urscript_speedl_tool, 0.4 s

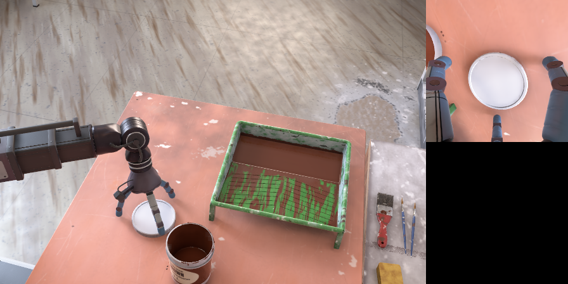R -152 1075 807, 12 96 -27, -40 29 87, 142, tips 0 -90 142, 78 45 142, -78 45 142. Camera 1831, 1 70 71, 100 -2 0

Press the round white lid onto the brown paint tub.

speedl(in_tool([-0.001, 0.004, 0.015, -0.53, 0.00, 0.00]), a=5)
rq_move(0)
set_thumb([0.000, 0.000, 0.000])
set_index([0.000, 0.000, 0.000])
set_middle([0.000, 0.000, 0.000])
